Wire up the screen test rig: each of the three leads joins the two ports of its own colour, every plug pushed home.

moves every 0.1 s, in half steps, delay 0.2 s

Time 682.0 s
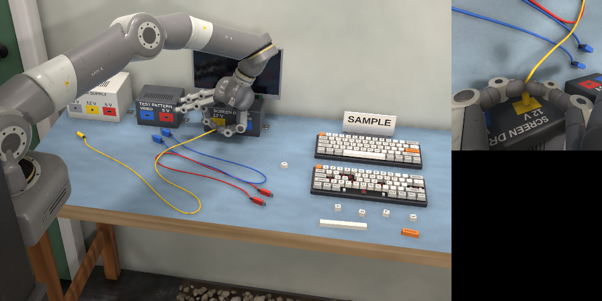C536 R492738610457590497412459525000t500485658i530623658m500507660r470626655e449640556

R502500515
hold
hold
R500498507
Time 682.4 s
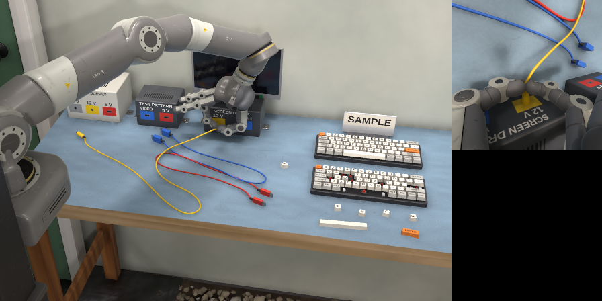C536 R492738611457590497412459525000t500486658i530623658m500508660r470626655e450642555

R499498498
R498498497
hold
hold
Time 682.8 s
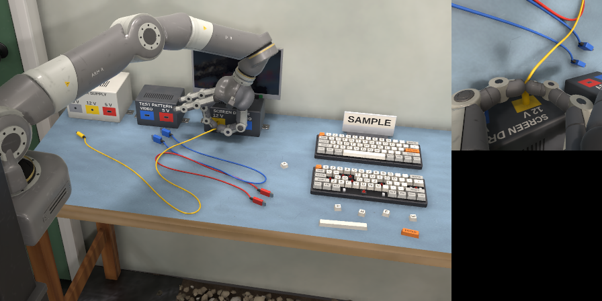C536 R491738611457590498413459525000t500486658i530623658m500508660r470626655e449640556

hold
hold
Rt500490507m500509507
Rt500469512m500514506
Rt500466512m500516507
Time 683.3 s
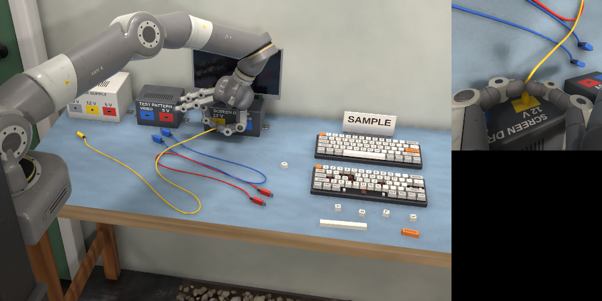C536 R491738611457590498413459525000t500486658i530623658m500507660r470626655e449640556

Rt500483509m500517506
R500500500t500511503m500508505
Rt500523500m500501504
Rt500524497m500498503
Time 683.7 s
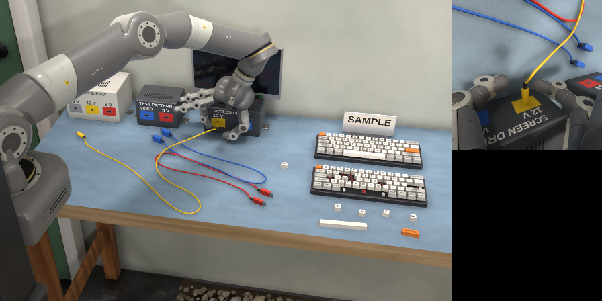C536 R491738611457590498413459526041t500458671i530623658m500523668r470626655e449640556

Rt500516498m500499504
Rt500504502m500501503
Rt500499504m500503503
Rt500497504m500504504
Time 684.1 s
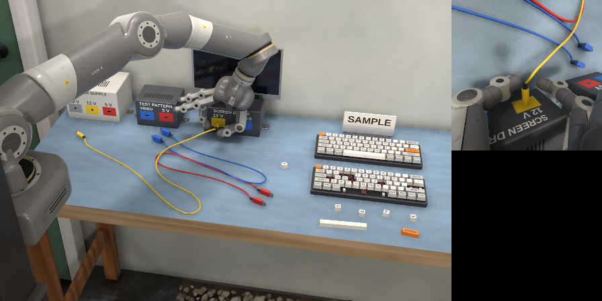C536 R491738611457590498413459526022t500480671i530623658m500525673r470626655e449640556

Rm500504503
R502498499
R503482493
R504462488
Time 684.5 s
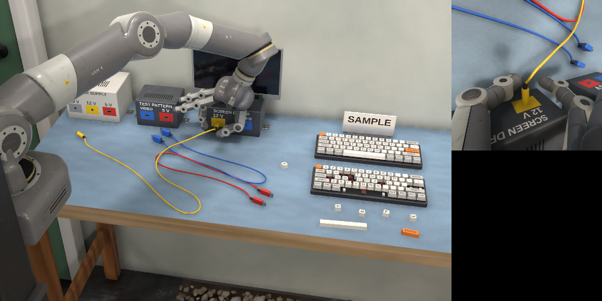C536 R491738611457590498413459525027t500479676i530623658m500530678r470626655e449640556

R503448479
R502446473
R501454476
R502466480
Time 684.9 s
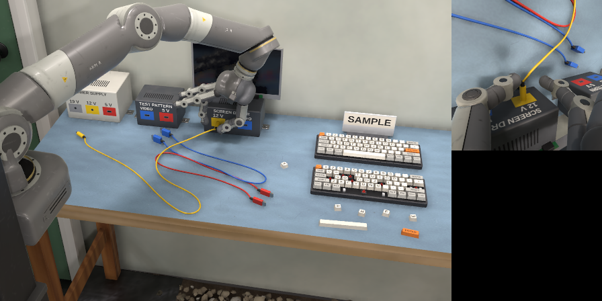C536 R492731608457590498413459526028t500479676i530623658m500530678r470626655e448633555

R500482488498500501500
hold
hold
hold
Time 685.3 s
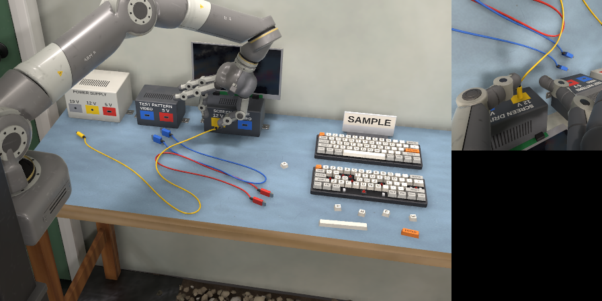C536 R493723604457590498413459526028t500479676i530623658m500530678r470626655e446625554

Rt500493501m500504501r500500501
Rt500483501i500502498m500510501r500499501
Rt500481501i500501499m500516500
Rt500475501i500502498m500523500
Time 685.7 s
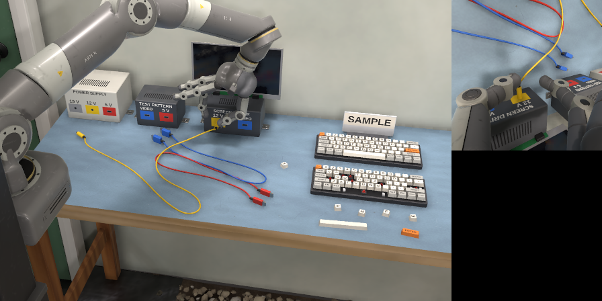C536 R492723604457590497413459526030t500478676i530623658m500531678r470627655e446625554

Rt500470500m500528500r500502498
Rt500465500m500527500
Rt500461499m500524500
Rt500465498i500503497m500523500
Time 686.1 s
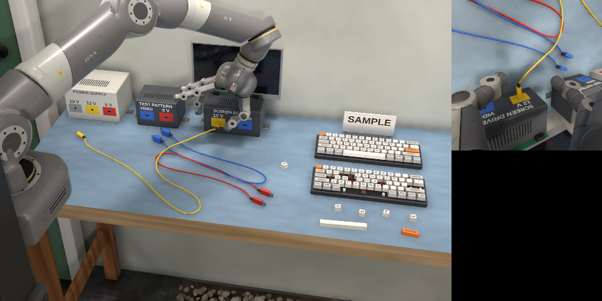C536 R492723604457590497413459526079t500453678i530623659m500555679r470622659e446625554

Rt500477498
Rt500495500i500502498m500504499r500501498
R478500502501494497500t500517499m500490499
R450502507501486494500t500509499m500490499e456460516
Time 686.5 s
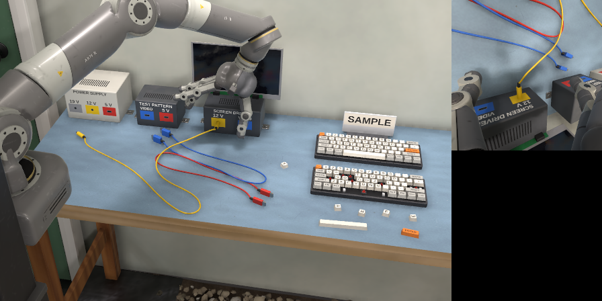C536 R492723604457590497413459526150t500411677i530622659m500585679r470623658e446625554

R423502512504478491500t500508498m500490499
R405504514504472488500t500505498m500489499
R395504513504470488500t500507499m500488500
R394504514504470488500t500507500m500488500
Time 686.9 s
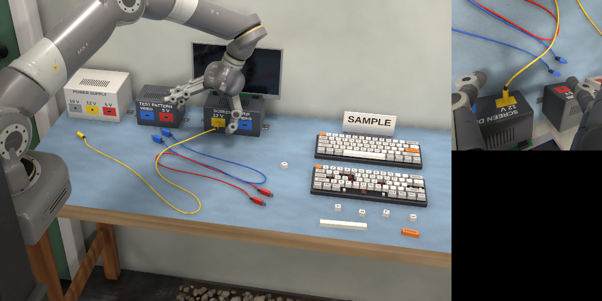C536 R483724605460592495409462516129t500422677i530622660m500574678r470619662e437618557

R394504514505470490500t500508500m500487500
R395506513505470490500t500508500m500488500
R394506514508468490500t500508500m500488500
R394506514508468490500t500509500m500488495
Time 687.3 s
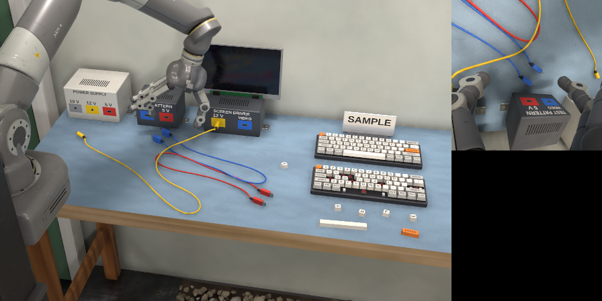C536 R459725608471595491405470493107t500430676i530622660m500560678r470619662e416606561

R396506515508470490500t500509500m500488491e428468490
R395508513509472492500t500510500m500487484
R395510513509472492500t500510500m500488487
R395510513509470492500t500510500m500489492
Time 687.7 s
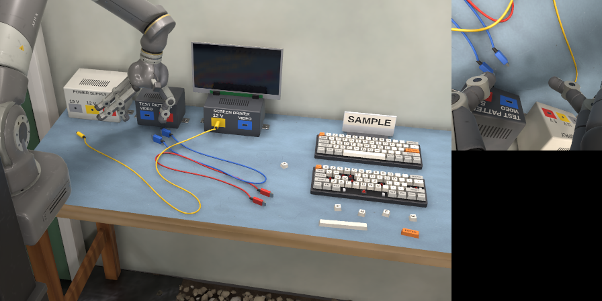C536 R436727612481598491408479468081t500439676i530622660m500543673r470619662e397598560

R395510513510470494500t500511494m500490497
R399510511511472495500t500512489m500494499
R404510512510474496500t500512484m500494499
R410510511510476496500t500513486
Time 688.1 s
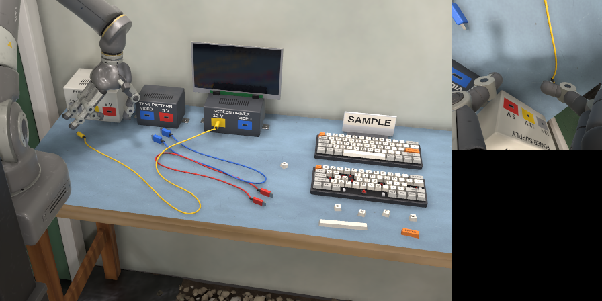C536 R413729615488599495416487447055t500451675i530622660m500529661r470619662e382593557

R430508508508480497500t500510491m500497500
R449504506506486499500t500507496m500498500
R474502504t500505500
R492500503502498499500t500505501
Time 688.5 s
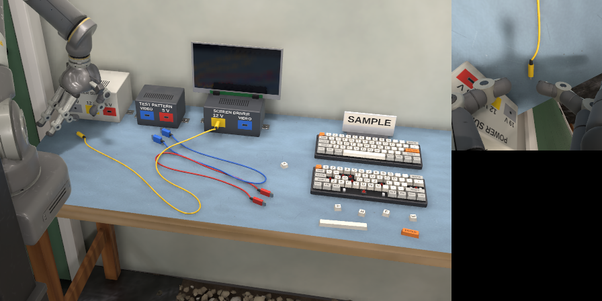C536 R393731617492600500427494431034t500467658i530622660m500524660r470619662e371591554

Rt500503501
Rt500505499i500502498m500495498r500504497
R500500500t500501500i500503497m500499500r500506495
Rt500504499i500501499m500494498r500503497
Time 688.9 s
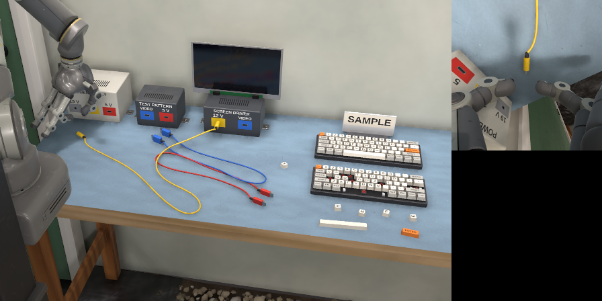C536 R390732618493600502430496429027t500472658i530622660m500523660r470619662e369591553

Rt500501500i500505496m500502501r500503497
hold
Ri500504496r500505496
hold
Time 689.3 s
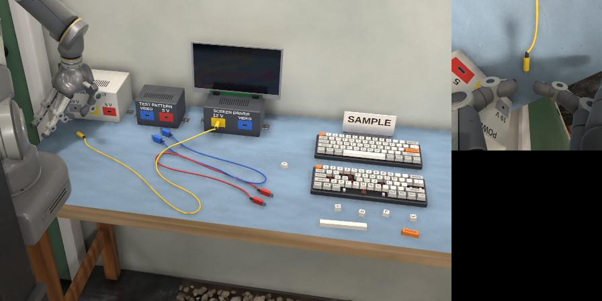C536 R390732618492600502430496429020t500475657i530621661m500519659r470621660e369591553

R508516490r500503497
R517538478498498501500
R520552476e526518519
R517556482501498502500e525522522
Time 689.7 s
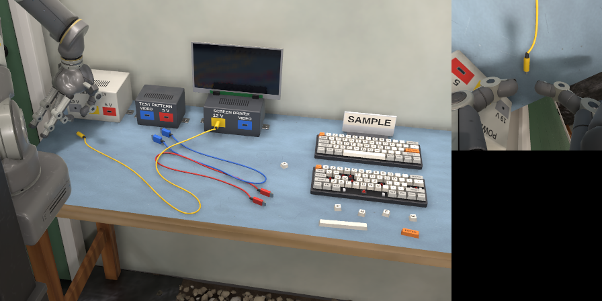C536 R390733617492600502430496429023t500475657i530625657m500522660r470625657e370592554

R508544490e514522519
R502530496e506516513
R500520500e504512510
R500514500e503510508
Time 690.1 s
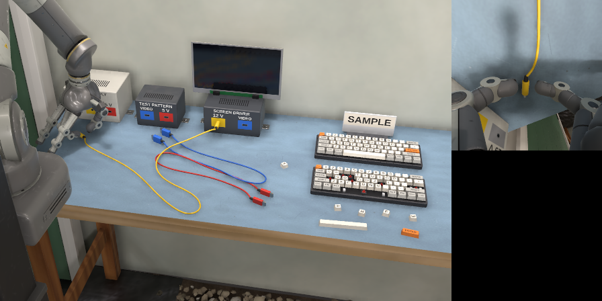C536 R394744613491600501431495428023t500475657i530625657m500522660r470625657e374596558

R500508500e500506504
Rt500500501e501502502
hold
hold
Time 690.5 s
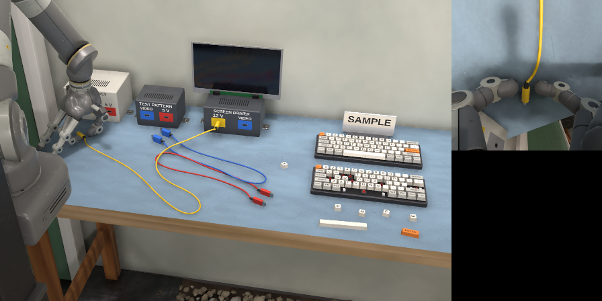C536 R394747613491600502431495428023t500475657i530625657m500522660r470625657e374598560

Rt500504501m500495500
hold
Rt500504501m500495500
Rt500503501m500495500
Rt500503501m500495500
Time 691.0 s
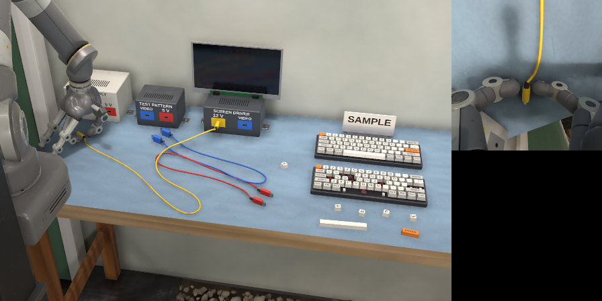C536 R394747613492600502431496428016t500478657i530625657m500518660r470625657e374598560

Rt500503500m500495500
R499504498t500504500m500495500
Rt500504500m500495500
Rm500495500
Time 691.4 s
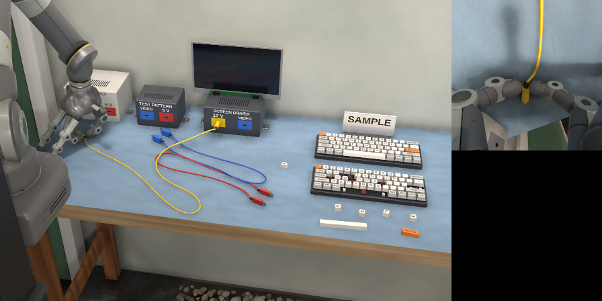C536 R394747613492600502431496428008t500482657i530625657m500513660r470625657e374598560

Rt500499500m500498499
Rt500507496i500495504m500486491r500495504
Rt500514491i500493506m500476482r500493506
Rt500520488i500493506m500471477r500493506
Ri500492506r500492506
